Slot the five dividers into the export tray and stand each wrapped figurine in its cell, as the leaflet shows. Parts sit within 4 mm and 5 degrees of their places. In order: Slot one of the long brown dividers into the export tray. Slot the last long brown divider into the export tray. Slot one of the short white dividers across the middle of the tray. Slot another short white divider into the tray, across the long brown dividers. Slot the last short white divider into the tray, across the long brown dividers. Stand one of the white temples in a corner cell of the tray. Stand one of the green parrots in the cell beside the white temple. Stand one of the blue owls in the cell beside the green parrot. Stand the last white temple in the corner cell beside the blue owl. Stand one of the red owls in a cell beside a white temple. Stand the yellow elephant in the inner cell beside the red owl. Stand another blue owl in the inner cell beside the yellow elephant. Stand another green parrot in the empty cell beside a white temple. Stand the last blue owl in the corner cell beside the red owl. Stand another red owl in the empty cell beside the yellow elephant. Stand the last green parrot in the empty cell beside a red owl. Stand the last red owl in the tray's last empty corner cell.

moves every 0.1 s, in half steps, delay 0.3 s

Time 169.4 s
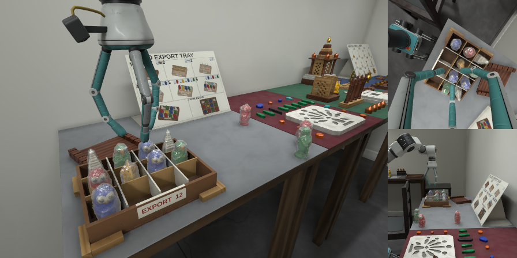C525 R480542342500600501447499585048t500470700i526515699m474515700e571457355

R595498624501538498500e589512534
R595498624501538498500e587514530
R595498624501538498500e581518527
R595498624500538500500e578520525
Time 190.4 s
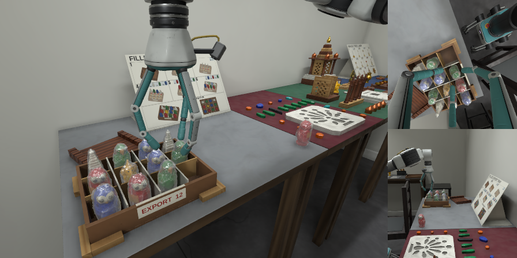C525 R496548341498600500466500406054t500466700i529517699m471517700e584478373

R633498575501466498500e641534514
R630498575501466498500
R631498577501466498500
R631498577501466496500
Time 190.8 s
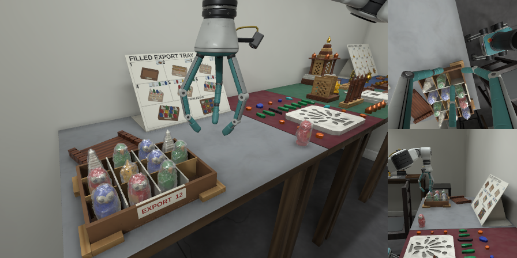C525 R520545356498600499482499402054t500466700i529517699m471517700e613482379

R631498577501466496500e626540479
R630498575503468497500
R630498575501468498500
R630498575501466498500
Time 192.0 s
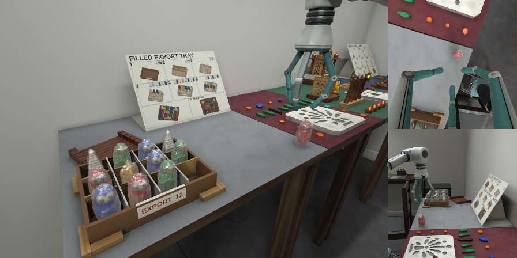C525 R583547394499600500535500406054t500466700i529517699m471517700e666501366

R504520501
R500510497
hold
hold
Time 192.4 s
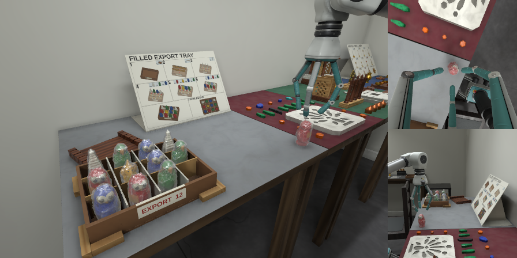C525 R592553399500600500538500407054t500466700i529517699m471517700e672505362

hold
R501510496m501499500
R502522494500498500500t500505499i494497499m506496499
R502540494t500501500i499499500m501499500
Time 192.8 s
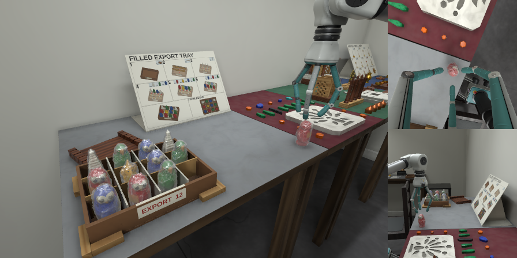C525 R592555399500600500538500407054t500466700i529517699m471517700e672506362

R502550494500496500500
R499546494
R500534497
R500518497
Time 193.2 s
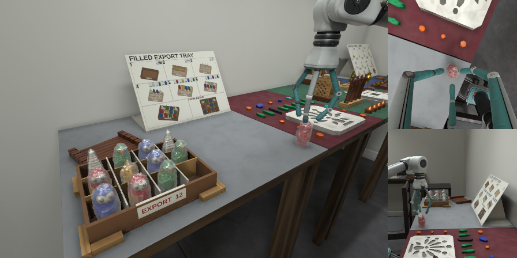C525 R592561399500600500539500408050t500468699i527516699m473515700e673508361

hold
hold
hold
hold
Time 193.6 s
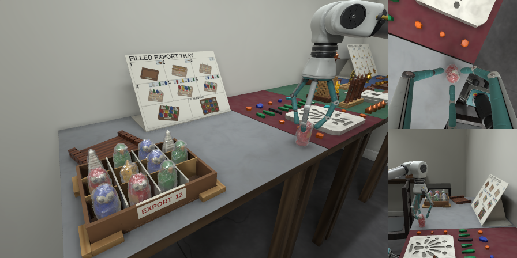C525 R592566399500600500540500408051t500468699i528516699m473516700e674509360

Rt500505500i496498500m505497500
hold
Rt500505500i496498500m505497500
Rt500505500i496498500m505497500
Rt500505500i496498500m504497500
Rt500505500i496498500m505497500
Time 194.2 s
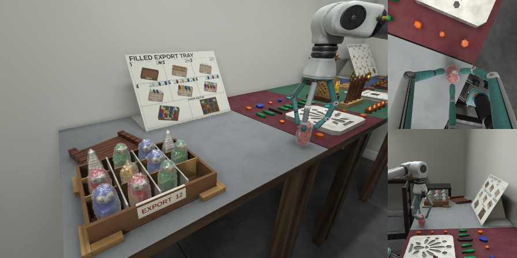C525 R592566399500600500540500408042t500472699i524514699m477513700e674509360

Rt500501500i499499500m502499499
Rt500505498i493496498m508496497
Rt500509497i488493496m513493495
Rt500511496i485492495m515492495
R498488496t500510497
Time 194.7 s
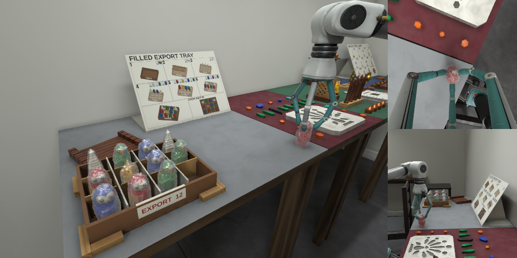C525 R592566399500600500540500408034t500477699i522513699m481511699e674509360

R498472496
R488446490502504501500
R468418479500510500500
R441404462500520500500
R411408445500530500500e433450544
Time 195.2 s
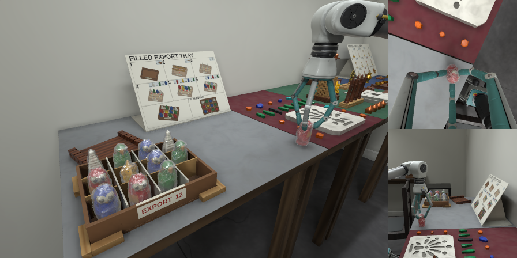C525 R592564399500600500540500408033t500478698i521513699m481511699e674508361

R388426432500540500500e418444547
R376444421500546500500e411444549
R368462418500550500500e399446547
R365474415500552500500e396452542
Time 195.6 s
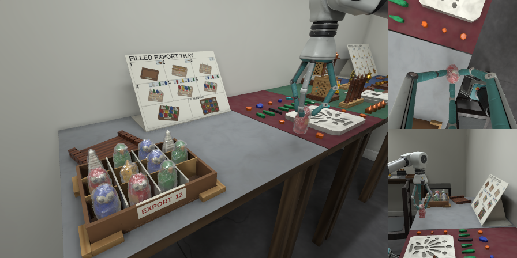C525 R584551394500600500531500405033t500478698i521513699m481511699e667504365

R365484415499552502500e389452538
R365490415499552502500e384454531
R365494415499552502500e376454525
R364496414499552502500e372454517
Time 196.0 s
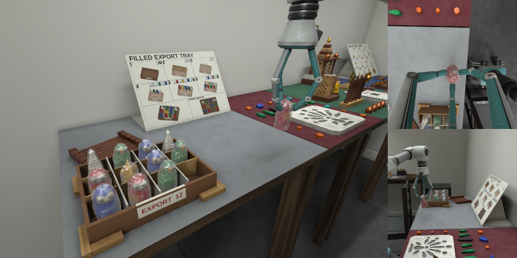C525 R563544381500600501504501400033t500478698i521513699m481511699e651494373

R364498417499552502500
R365498415499552502500
R367498417499548502500e366464493
R370498419500542503500e366464483
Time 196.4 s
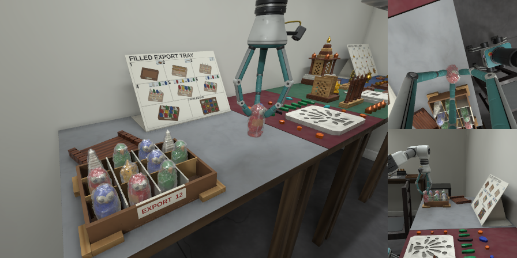C525 R537543366500600500470500405033t500478698i521513699m481511699e623483378

R383506428502532501500
R407520440502520501500
R436530458500510503500
R465532476
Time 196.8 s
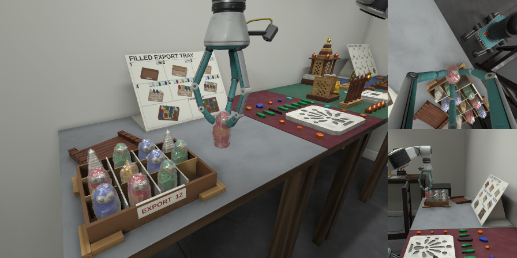C525 R517543354500600500448500414033t500478698i521513699m481511699e605477377

R486524489499502502500
R497514495
hold
R500500497
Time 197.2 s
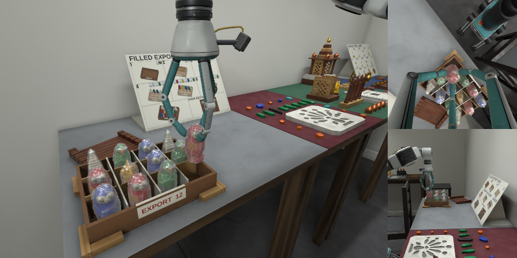C525 R504548347500600500440500420033t500478698i521513699m481511699e591478375

Rt500508498i485491495m515493496
hold
hold
R500510497
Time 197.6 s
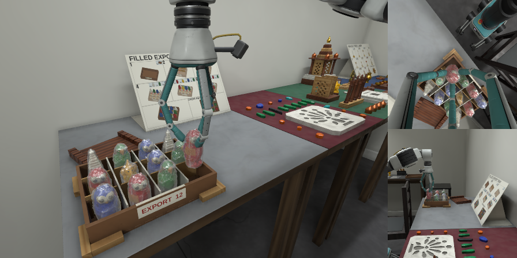C525 R504549346500600500440500420033t500478698i521513699m481511699e591478375

R498526496500500503500
R498548496
R497562497499500502500e504532514
R498562499e500528510
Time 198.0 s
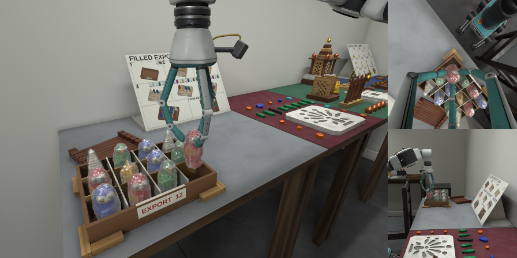C525 R504550346500600500440500420033t500478699i521512699m481511699e591478376

R500552497
R500536497
R500524497
R500514497
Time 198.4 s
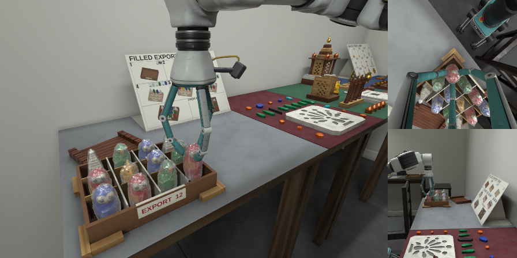C525 R504559346499600499440499420033t500478699i521512699m481511699e591483377

hold
hold
hold
Rt500506499i488494497m511495497
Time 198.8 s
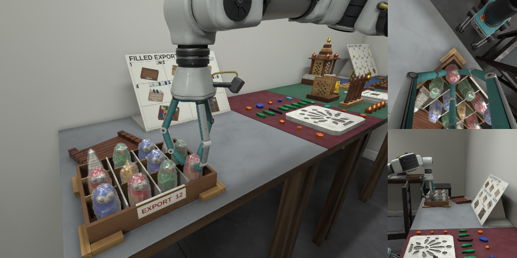C525 R504565346499600499440499420033t500478699i521512699m482511699e590485378

R500498497t500502500i496498499m504498499
Rt500499500i501500500m499500500
R500496497i501501500m499501500
Rt500498500i501501500m499501500
R500492497t500498500i502501500m498501500
R500482497t500494500i504502500m494503500
R500464497m494503500
R497434497i502501500
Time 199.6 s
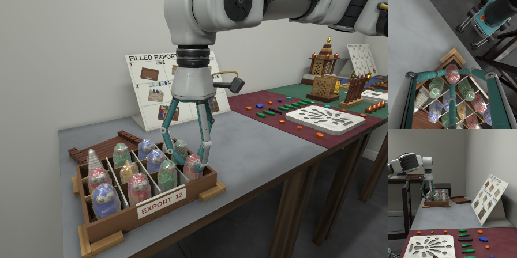C525 R504564346499600499440499420038t500475699i523513699m479512700e590485378

R491408495500494500500
R469406493500468500500e475464480
R445418488500438500500t500499501
R423446486501410498500
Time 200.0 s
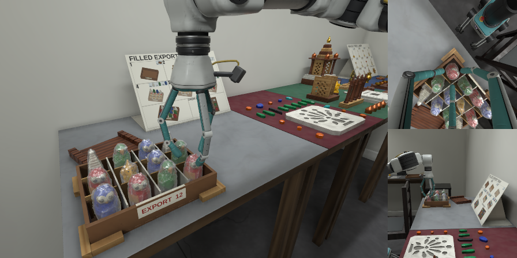C525 R503556346499600499441499419049t500470699i527515699m473515700e591482377

R412466485501394498500
R407484484503384500500e409524475
R407492484503382500500e409530472
R407498484502380501500e414528469
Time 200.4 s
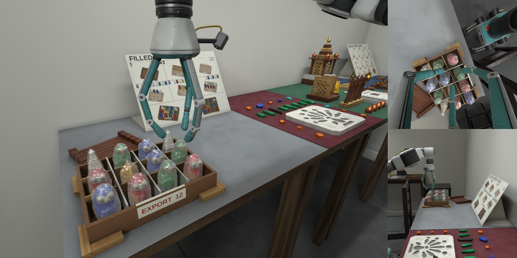C525 R495545345499600499473499404049t500469700i527515699m473515700e584479374

R410506483502384501500e414532466
R420520487502402501500
R438532488502428501500
R462536492502456501500
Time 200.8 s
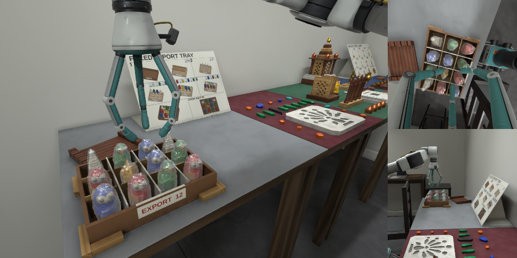C525 R479544343501600499539499408049t500469700i527515699m473515700e568483369

R483532496
R494520498
hold
R500504497
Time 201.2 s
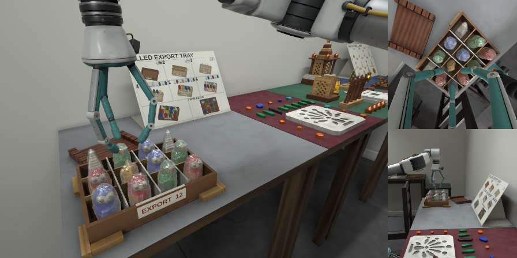C525 R469550342501600500573499431049t500469700i527515699m473515700e557489364

hold
hold
hold
R500508497t500504500i498499500m503498500
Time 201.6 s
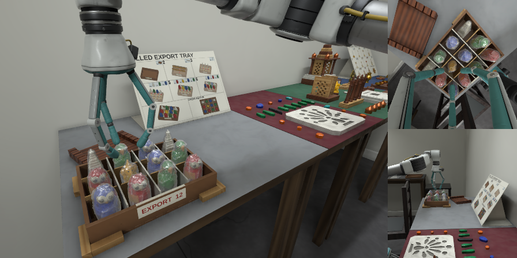C525 R469551342500600500573500432049t500469700i527515699m473515700e557490365

R501518498t500506500i496498500m505497500
R501530498t500506500i496498500
R501536498t500506500i496498500m505497500
R500538497i496498500
R500540497t500504499i496498499m504498499
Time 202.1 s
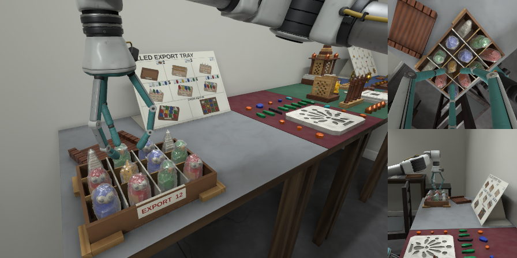C525 R469553342500600500573500432041t500474700i524514699m477513700e557492365

R500540497t500500499i498499500m501500500e499520504
R500540497t500499500e503518505
R500534497
R500526497
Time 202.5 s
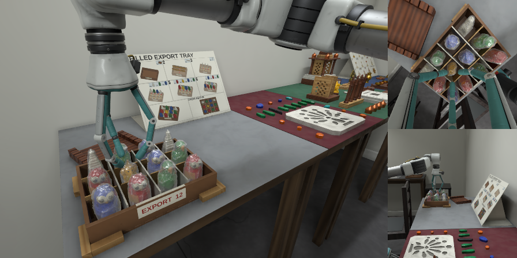C525 R469560342500600500573500432030t500479699i519511699m482511699e557495366

R500516497
hold
hold
hold
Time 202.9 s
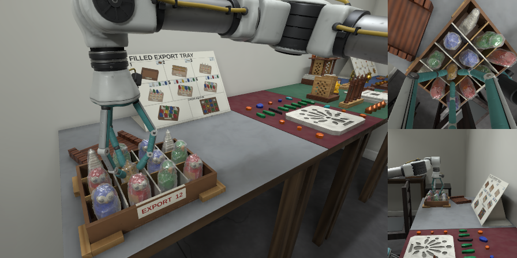C525 R469566342500600500573500432032t500478700i519511699m481511700e557497367

R501498498502508501500t500503500i498499500m502498500
R501498498502516501500t500505500i496498500m504497500
R501498498500522500500t500505500i496498500m504497500
R501498498500524500500t500505500i496498500m505497500
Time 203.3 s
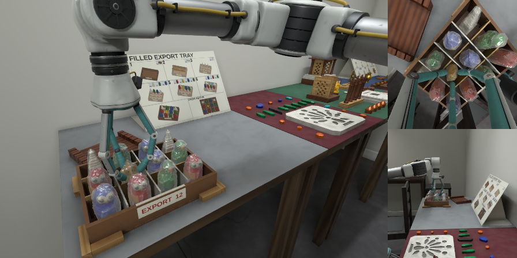C525 R469567342500600500573500432031t500478700i519511699m481511700e557498367

R501498498500518500500t500501500i496497500m505497500
Rt500503499i497498499m504498499
Rt500508497i492495497m508495496
Rt500512495i487493494m513492494
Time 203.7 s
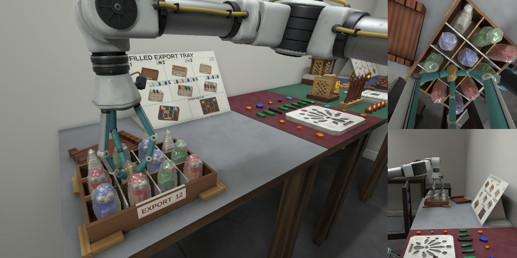C525 R469567342500600500563500423022t500483700i516509700m486508700e558497367

R500496497t500512496i487492495
R500492497m512491495
R500492497500506500500t500508498i490494497m510492496
R501494496500510500500t500507498i492495497m508493496
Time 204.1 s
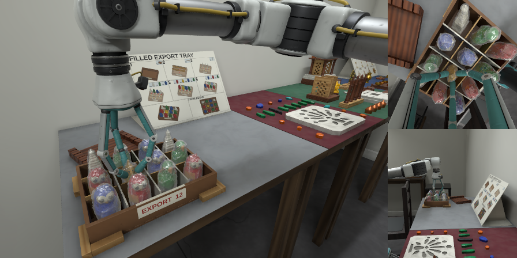C525 R469567342500600500562500422019t500484699i514509699m487509699e558497367

R501496496500514500500m508493497
R503498497500514500500
R503500497m508493497
R501502496500506500500
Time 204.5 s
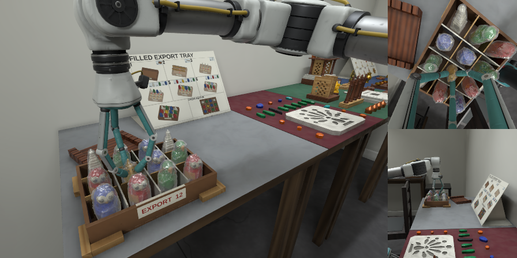C525 R469566342500600500560500420019t500484699i514509699m487508699e558497367

R500504497
R500504497
hold
hold
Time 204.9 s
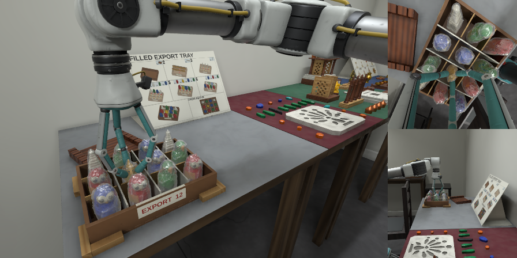C525 R470566342500600500555500416020t500484699i514509699m487508699e558497367

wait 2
Rt500504499i496498499m504496498
R501498496t500501500i500500501m501500500
R501496496500496500500t500499500i501500500m499501500
R501496496500492500500t500498500i501501500m499501500
R500494497500490500500t500498500i502501500m498501500
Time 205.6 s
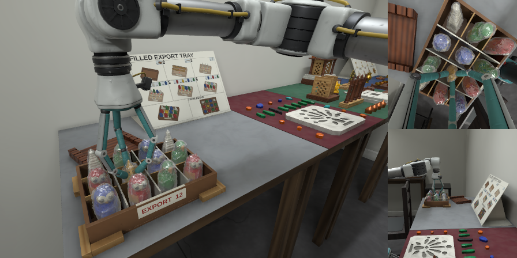C525 R470567342500600500555500416021t500483699i515509699m486508699e558497368

R500492497500488500500i502501500
R500488497500488500500i501500500m498501500
R500484497502488501500t500499500i501500500m498500500e500488497
R500474497m498500500
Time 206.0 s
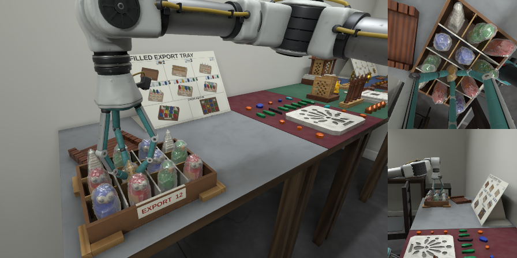C525 R470566342500600500558500419025t500481699i516510699m485510699e558498368

R500464497t500499500
R500450497501498498500
R500442497
R500432497
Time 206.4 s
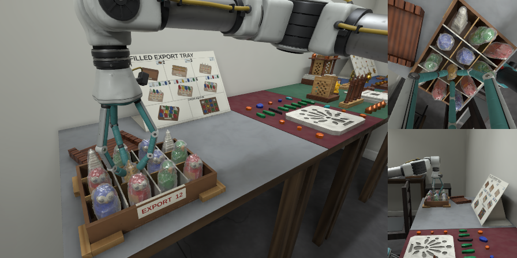C525 R470563342499600500563501422028t500480699i517510699m482510699e559495367

R501432496500500500500i501500500
R501450496
hold
hold
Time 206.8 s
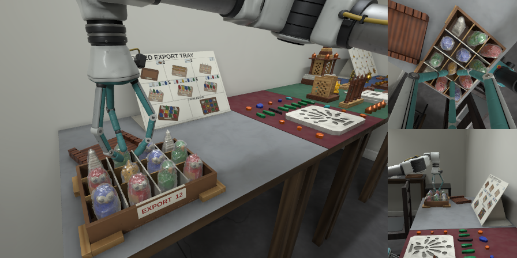C525 R470553342500600500563500423028t500480699i518510699m482510699e558490366

R500496497
hold
hold
R500480497t500494500i505503500m495503500
R502460501t500488500i510506500m490506500e502478494
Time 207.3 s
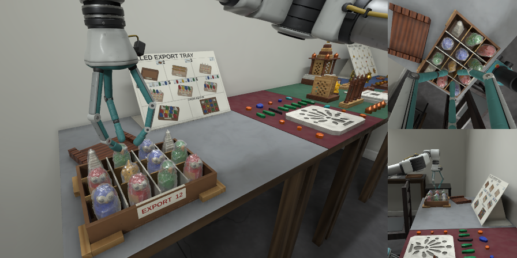C525 R470549342500600500563500423029t500480699i518510699m482510699e558489365

R512428517t500484500i513508500m487508500e514464496
R523408535t500484500i514509500m486509500e524456499
R532404549t500484500i515509500m485509500
R535418552t500484500i515509500m485509500e532458503
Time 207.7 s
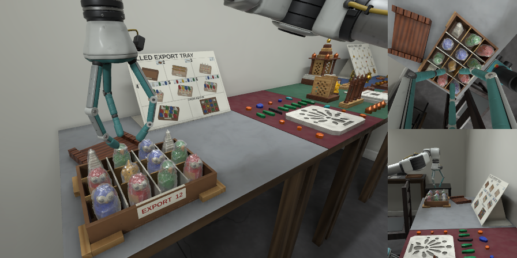C525 R470546342500600500563500423046t500470699i526514700m475515700e558487365

R529442544t500487500i512507500m488506500e532460503
R520460529e521462496
R511478515
Ri501500500m499501500
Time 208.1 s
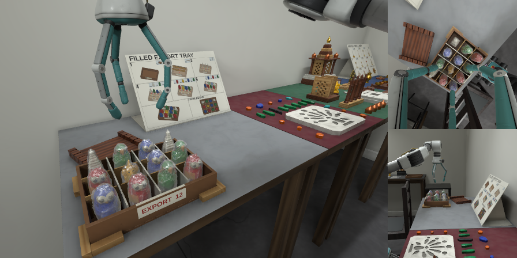C525 R476530351500600500563500423094t500446699i546527700m454527700e565478365

hold
R500500497
hold
hold
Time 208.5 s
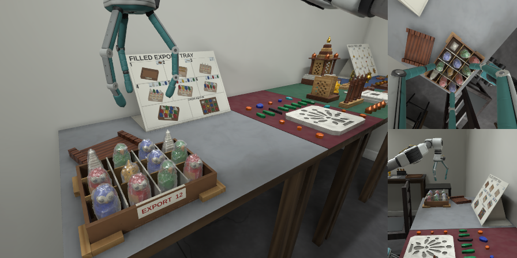C525 R477528353500600500563500423100t500444699i549528700m451528700e566475365

hold
hold
hold
hold
hold
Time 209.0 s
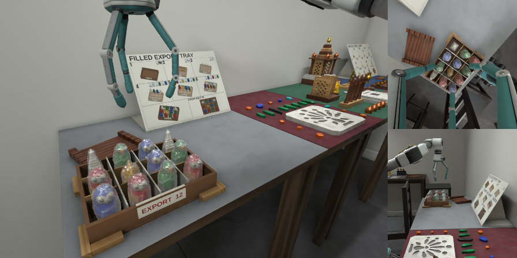C525 R477528353500600500563500423100t500444699i549528700m451528700e566475365

hold
hold
hold
hold
